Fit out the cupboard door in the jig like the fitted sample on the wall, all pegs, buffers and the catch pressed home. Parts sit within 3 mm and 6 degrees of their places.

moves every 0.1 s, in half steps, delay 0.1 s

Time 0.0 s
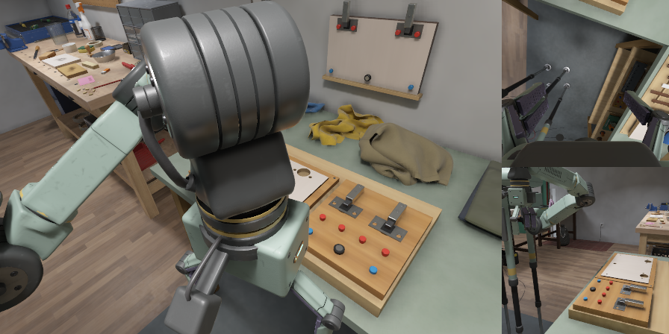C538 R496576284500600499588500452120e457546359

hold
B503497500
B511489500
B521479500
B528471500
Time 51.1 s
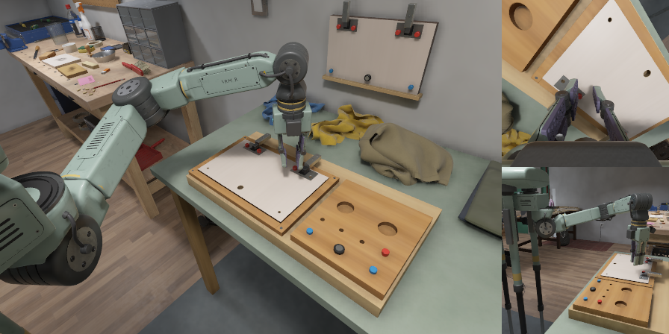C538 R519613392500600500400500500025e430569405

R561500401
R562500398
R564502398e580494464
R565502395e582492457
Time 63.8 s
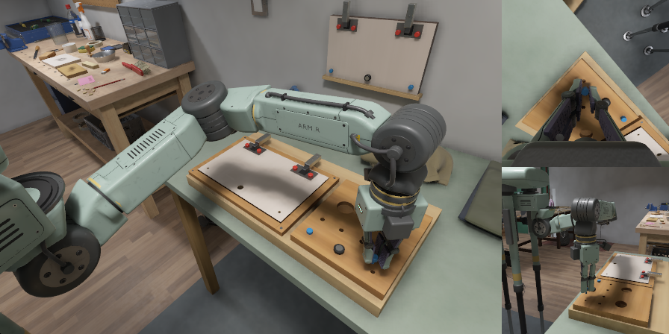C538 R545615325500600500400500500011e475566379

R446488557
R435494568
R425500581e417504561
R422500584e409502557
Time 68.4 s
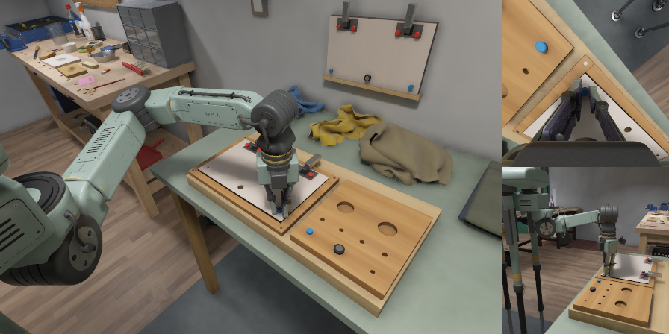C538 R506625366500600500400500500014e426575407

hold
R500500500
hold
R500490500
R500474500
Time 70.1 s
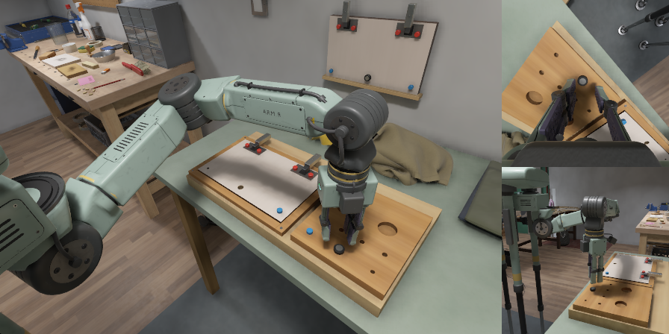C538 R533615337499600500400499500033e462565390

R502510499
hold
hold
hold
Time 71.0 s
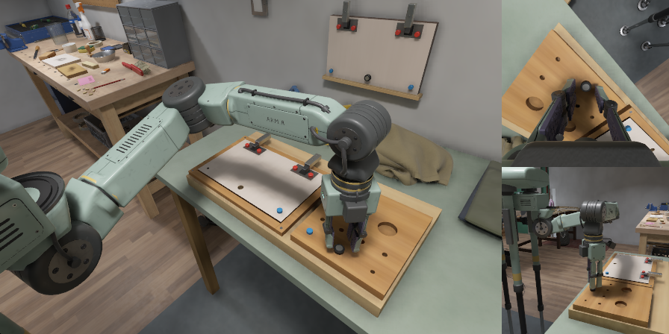C538 R534620336500600500400500500033e463567390

R498522501500500500478
R499512498
R500506500
hold
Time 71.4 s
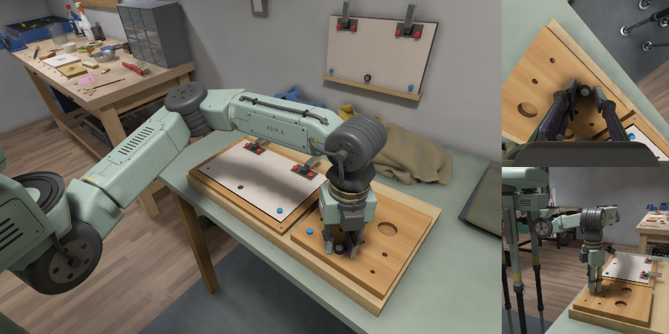C538 R534624336500600500400500500026e463570391

hold
hold
hold
R500492500
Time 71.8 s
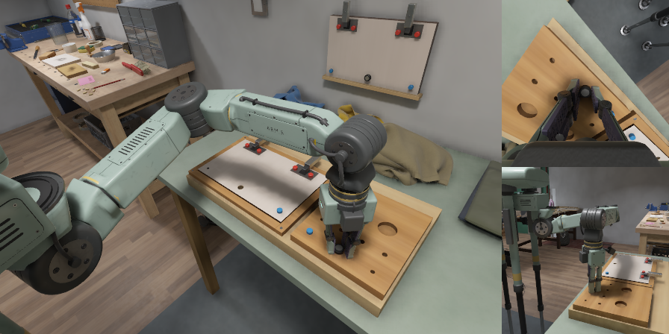C538 R534624336500600500400500500020e463570391

R500480500
R500464500e498476494
R498456501
R488460512
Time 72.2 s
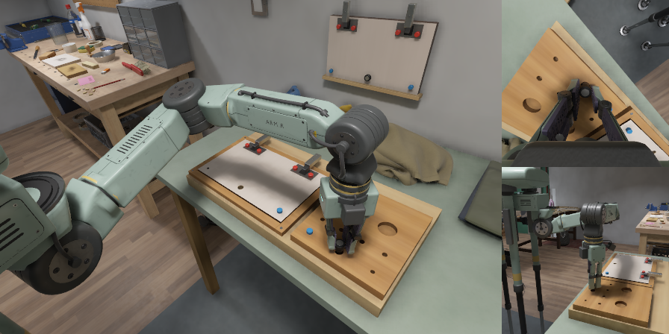C538 R534619336500600500400500500020e463568391

R475472528
R458482546
R445490560e433496537
R429496575e411504546
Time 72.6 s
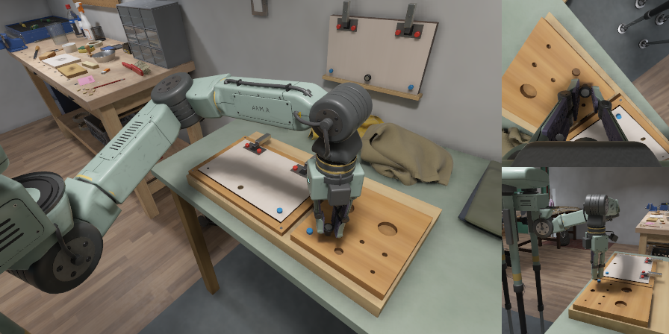C538 R527613343500600500400500500020e457565394

R422498584e401506543
R418500588e393512540
R418500588e395518533
R419500586e393516525
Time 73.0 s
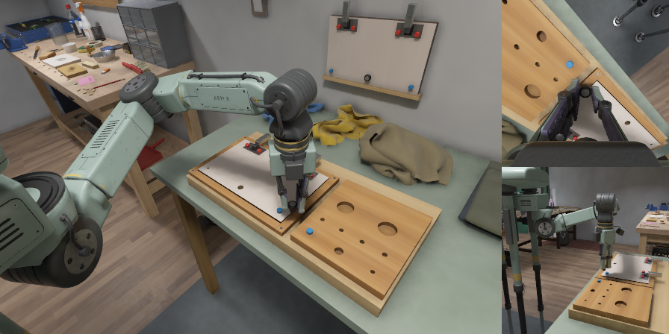C538 R513613358501600500400501500020e436567403

R418500588e387488510
R419500588e385478500
R419500588e391496498
R427504576e412516497
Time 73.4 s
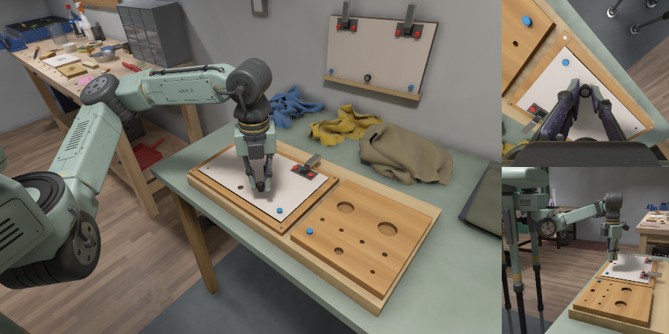C538 R494613379501600500400501500020e412566406

R443508561e433516495
R461512542
R478514524501500502500
R490514513
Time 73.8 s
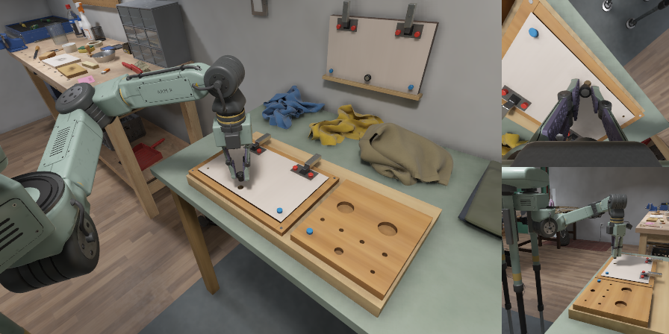C538 R483615390500600500400500500020e396570405

R497510503
hold
hold
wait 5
R502516499
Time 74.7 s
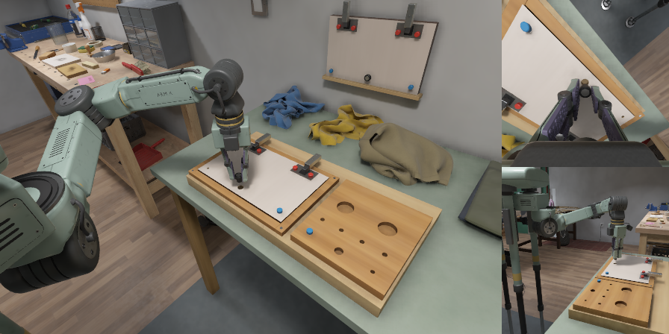C538 R482616391500600500400500500020e395571405

R501528497
R501528497
R500520500
R500516500
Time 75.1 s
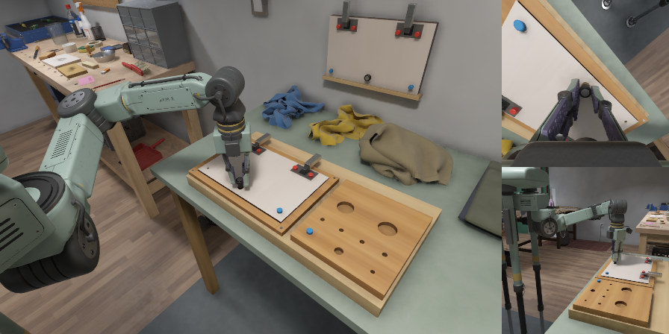C538 R482621391500600500400500500020e395574406

R500514500
R500512500
hold
hold
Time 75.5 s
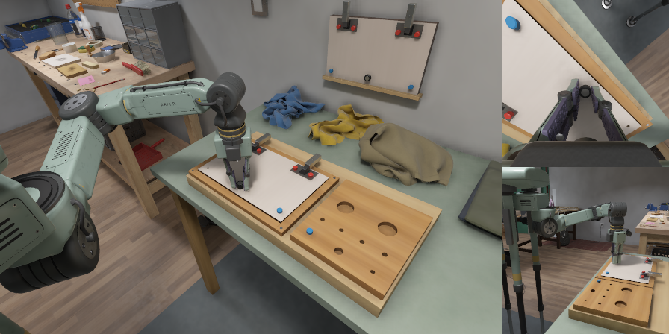C538 R482624391500600500400500500020e395575406

R500508500
R500516500
R500522500e494506500
R500528500
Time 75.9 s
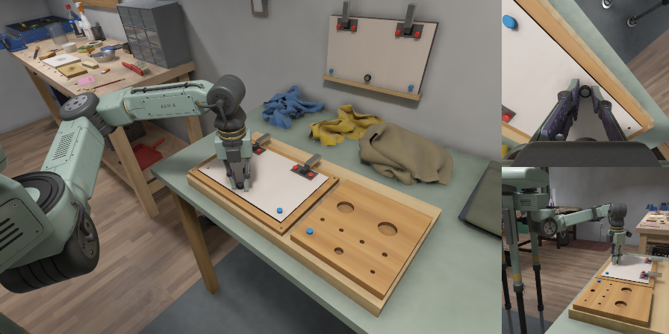C538 R482624391500600500400500500020e395576406

R500532500
hold
R500520500
R500508500
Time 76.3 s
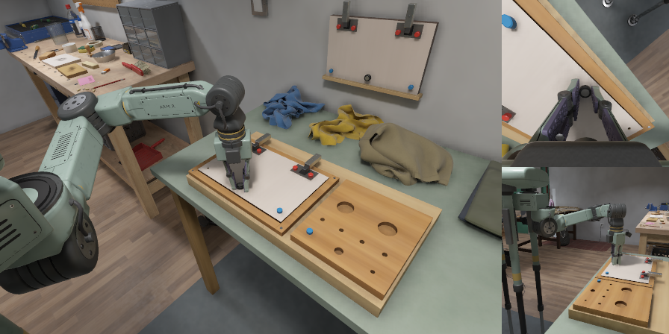C538 R482625391500600501400500500020e394576406

R500502500
R500496500
hold
hold
hold
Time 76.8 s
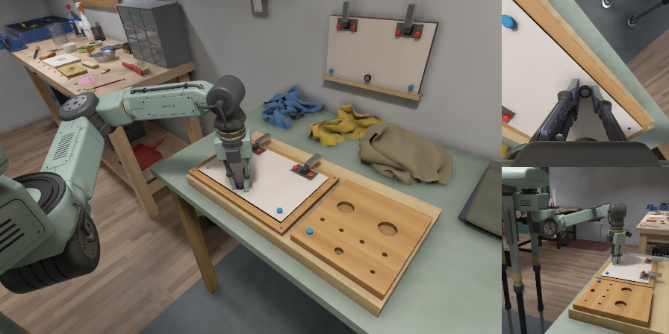C538 R482625391500600501400500500020e394576406

R500496500498500501510
hold
hold
hold
R500490500
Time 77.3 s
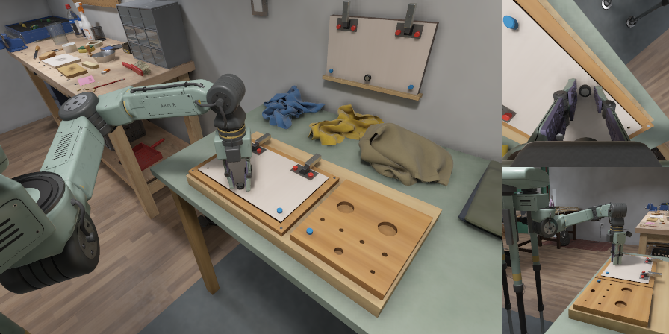C538 R482624391500600500400500500030e394576406

R500474500
R506460493500500500495e507472497
R516454482
R532458467
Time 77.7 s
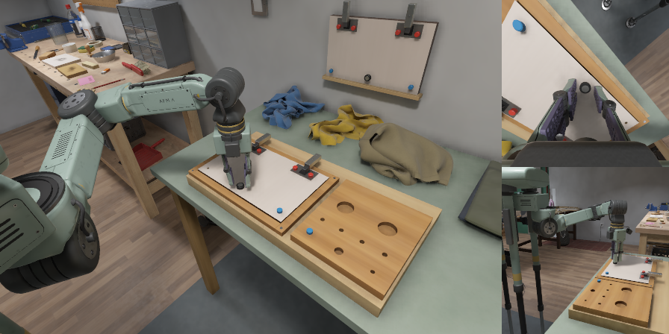C538 R483620391500600500400500500030e395573406

R545472453
R558486437e572478502
R569494426e584478500
R574498422e593478494
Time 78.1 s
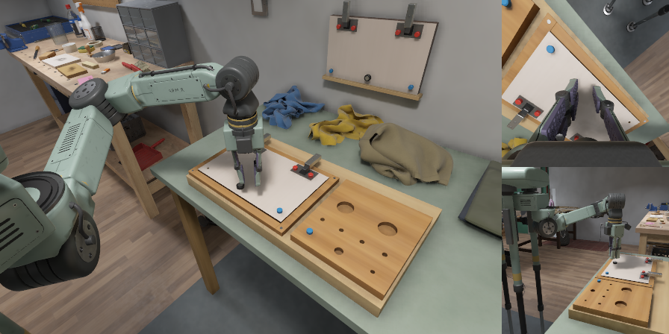C538 R491613381500600500400500500025e407567406

R575502419e598482490
R575502419501500497500e597484483
R575500419e597484477
R569502426e590492476
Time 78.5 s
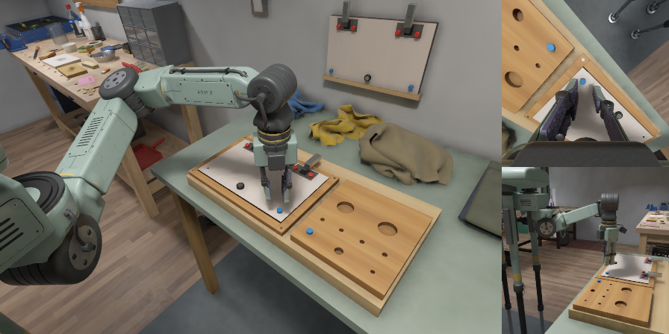C538 R505613366499600500400499500025e427563404

R556506438e574494476
R544512454
R529518471
R515518485
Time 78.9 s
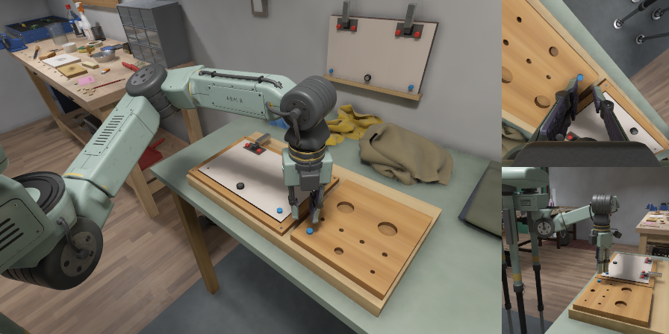C538 R519614351500600500400500500025e444561399

R506516493
hold
R498504501
hold
